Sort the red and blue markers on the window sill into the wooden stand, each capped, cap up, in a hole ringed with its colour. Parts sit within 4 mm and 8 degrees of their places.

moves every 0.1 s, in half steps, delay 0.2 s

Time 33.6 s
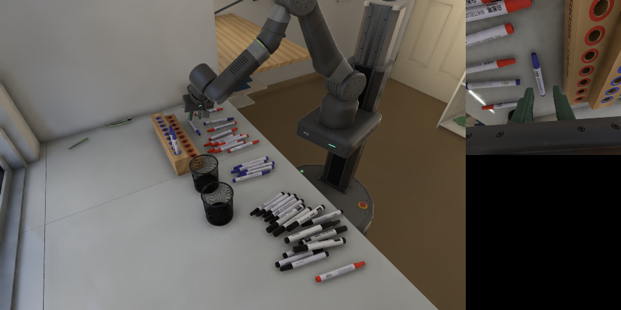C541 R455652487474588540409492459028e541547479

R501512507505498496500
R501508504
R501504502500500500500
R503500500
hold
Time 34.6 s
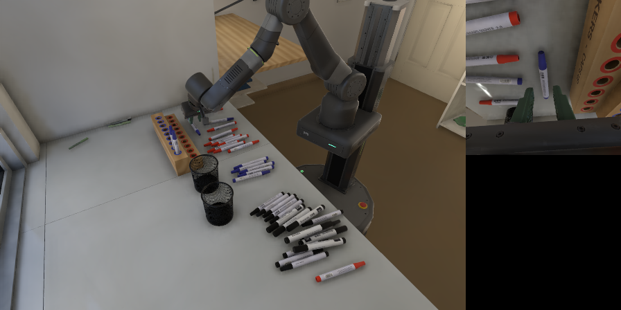C541 R453660491478586545410500456028e536552479

R494532518
R498524510
R501512504
R501506502
hold
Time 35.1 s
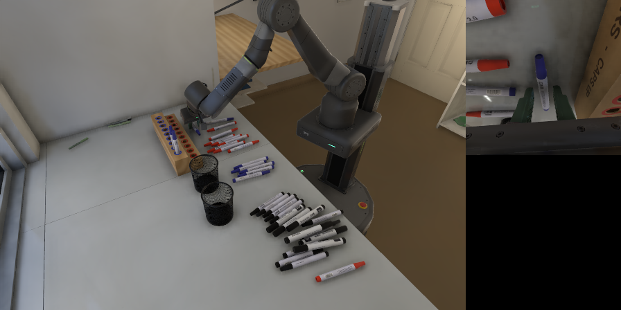C541 R451668495478586545410500456028e531556480

hold
R503498500498502501472
hold
R503498500500500500500
hold
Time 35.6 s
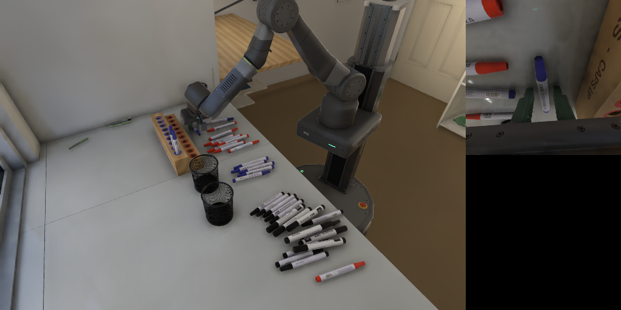C541 R451668495478587545410499457028e531556480

R502498499
hold
hold
hold
R503478500
R503458497498500501500
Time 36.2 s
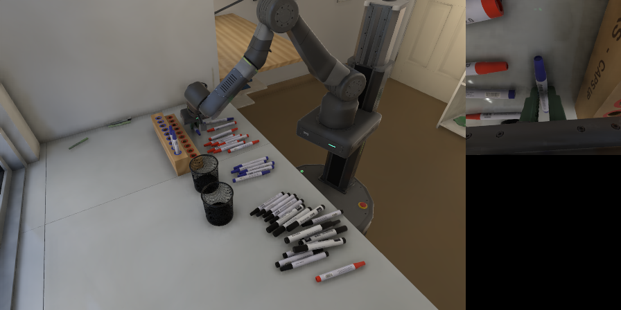C541 R451668495478587545410500457012e531556480

R502446487488506505500
R501442476478512505500
R498446467471514506500
R496454461468514506500
R495458460466514503500
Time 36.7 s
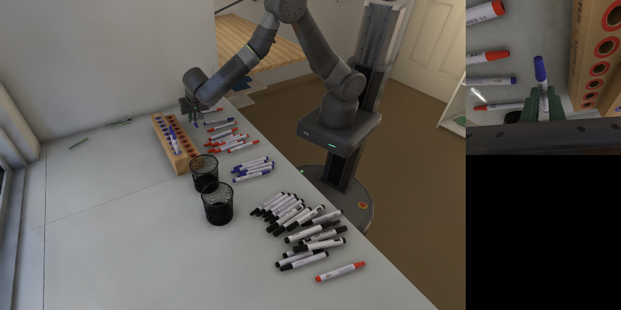C541 R451655490478591534407490464012e538549483

R495462463464514501500
R495464463464514501500
R496466461464514501500
R496468461464512501500
R495470463463510500500
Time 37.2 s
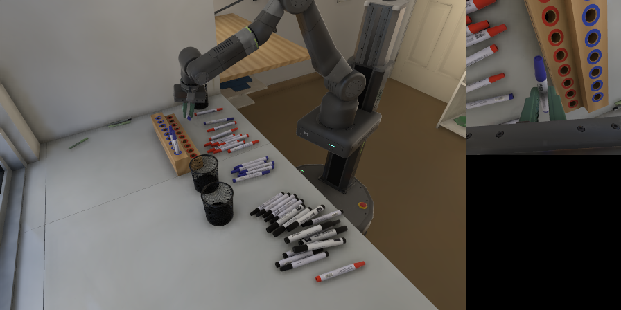C541 R449644478478598502404479484012e543544487

R494470465462510498500
R494472465462510498500
R494474465465510498500
R495476463463510497500
R496478464463508497500
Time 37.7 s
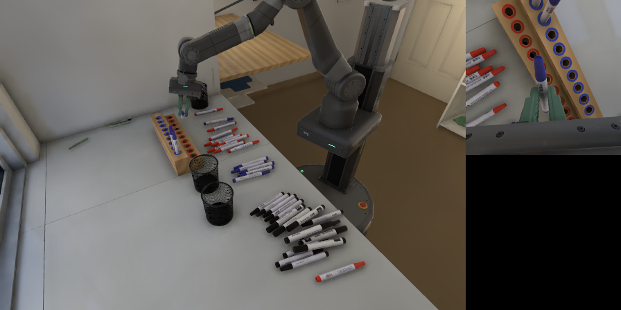C541 R446638470478594473403477500012e544543491

R494478465463508497500
R494480465462508495500
R493482467462508495500
R492484465462506495500
R493486464462506495500
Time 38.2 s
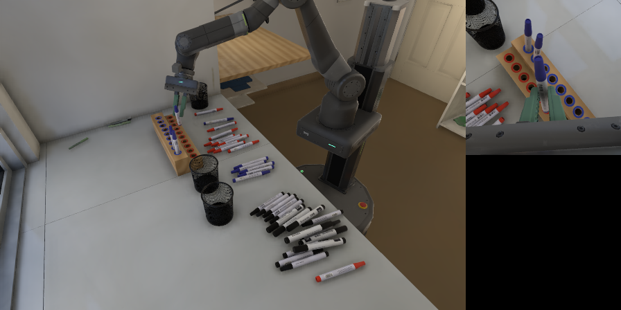C541 R444633460478580443402484515012e541544495

R492488465462508495500
R491492468464508494500
R490496469469506495500
R490502472475504495500
R492510481482502497500
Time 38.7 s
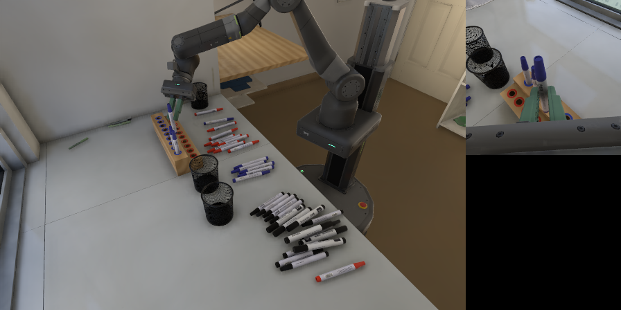C541 R441631450477558422403496525012e535548498

R494516487487502498500
R496512493
R502508499
hold
hold
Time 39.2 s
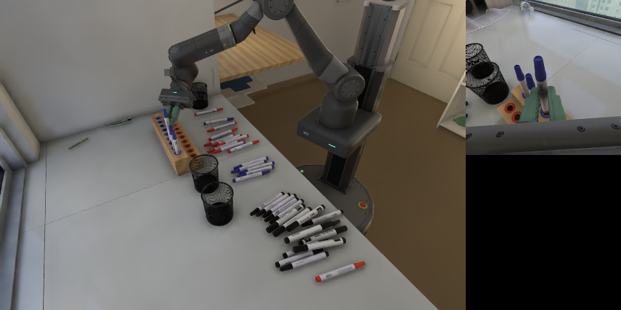C541 R439634447477550416404501527012e531552498

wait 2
R503500500
R501504502
R501508502
R503508500
R504510499
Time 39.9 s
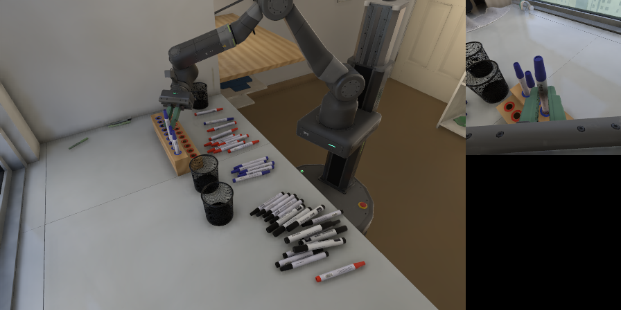C541 R439635447477550417404501527012e530553498

R503510500
R502510499
R503508500
R503508500
R503510500
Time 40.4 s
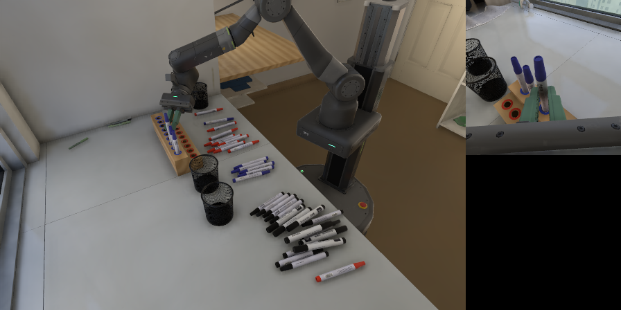C541 R439639447477550417404501527012e529554498

R503510500
R503508500
R503508500
R503510500
R503510500
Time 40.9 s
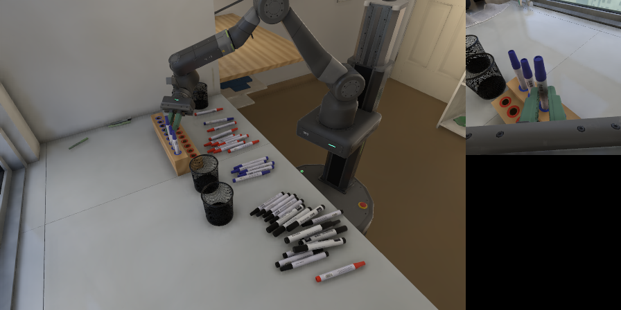C541 R439642447477550417404501527012e528555498

R503508500
R503508500
R503510500
R503510500
R503506500
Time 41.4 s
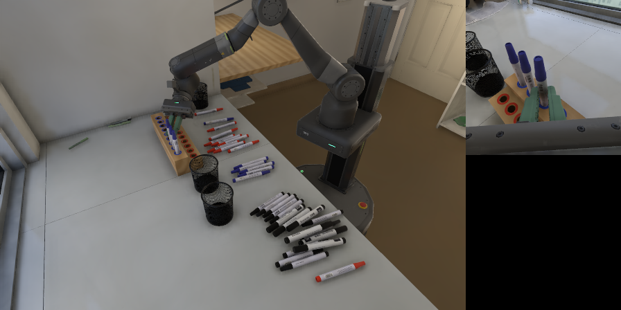C541 R439645447477550417404501527012e527556498

hold
hold
R502496499500500500510
R502498499500500500508
R504498499
hold
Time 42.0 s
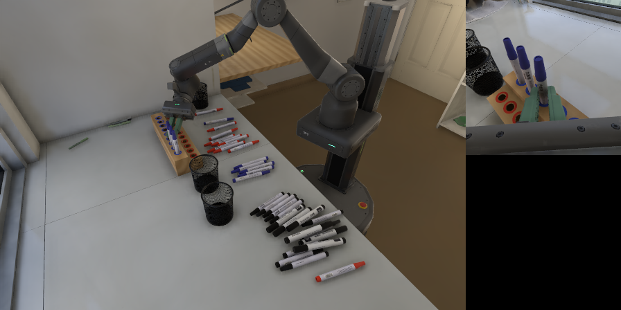C541 R438646447477550417404501527012e526557498

hold
hold
hold
hold
hold
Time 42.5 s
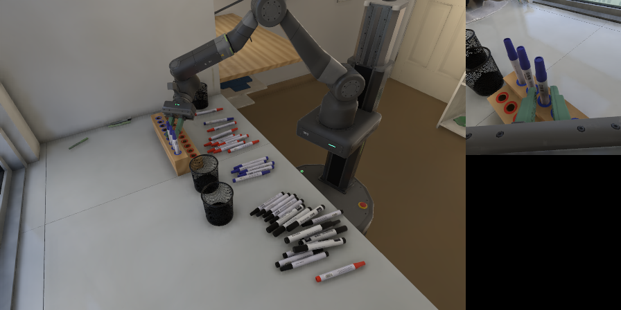C541 R439646447477550417404501527020e526557498

R506486513
R509474526501500502500
R517472535512500508500
R525478539523498515500
R529484538531496518500
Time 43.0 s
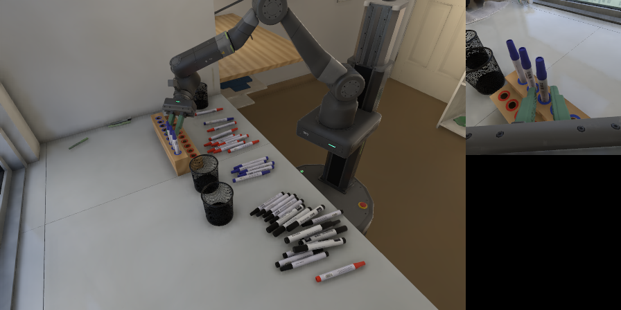C541 R440642452476553419404497527020e530553500

R528494536535494520508
R528498534537490521500
R530498532537488521500
R529498531537488521500
R529500531535486520500
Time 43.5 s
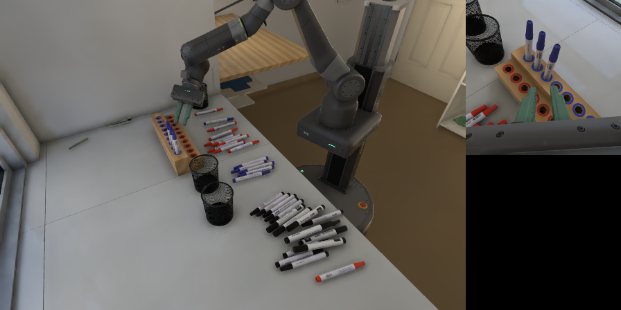C541 R447640461470569434405474517028e542543499

R527502529535484520500
R527502529535484520500
R529502528535484520500
R526502528534482518500
R526504528534480518500
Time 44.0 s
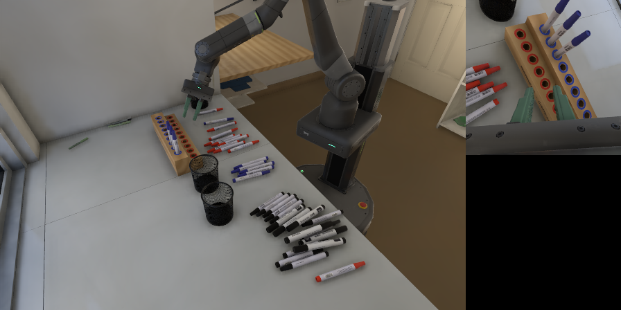C541 R454641470463581455411454491028e553536497

R529504528533478517500
R529504528533478517500
R526504528533476517500
R526504528531474515500
R526504528530474517500
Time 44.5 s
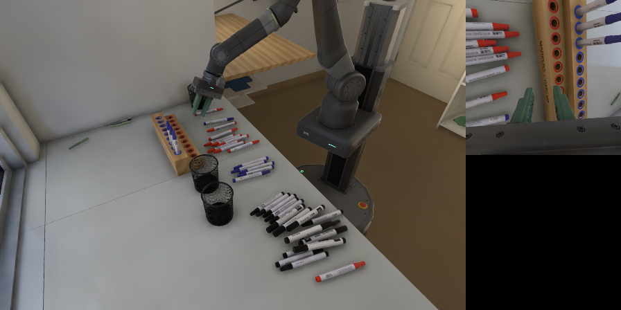C541 R461642477456586473426448458028e560533495

R526506528529474515500
R528506526530474514500
R527506529530472514500
R527506529529470512500
R527508529527470511500
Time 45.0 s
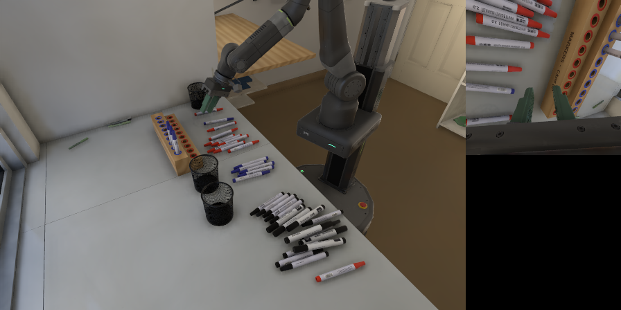C541 R468644485449585486448456427028e566530496

R527508529527470511500
R529510531525468511500
R529510531525466511500
R527510532525466511500
R530512532523466509500
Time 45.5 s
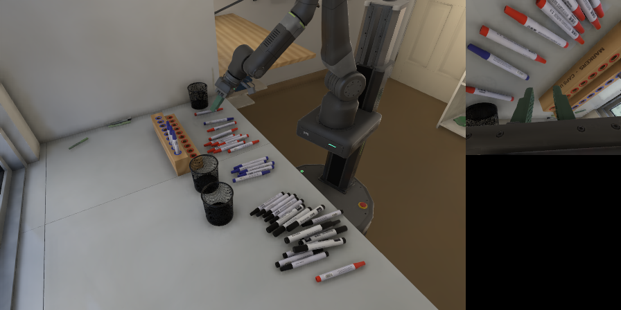C541 R475647493443582491478474406028e569529498

R528514534521468506500
R527516532519468504500
R526520531515468503500
R523524527513472502500
R518524519510480499500
